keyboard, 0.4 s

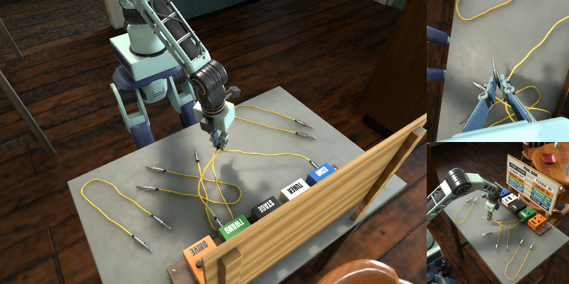R 3 676 596, 9 98 16, 86 0 -50, 12. Base. Camera 769, -2 75 66, 100 2 0

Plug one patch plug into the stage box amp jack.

> a1 r2 s10 e28 x12
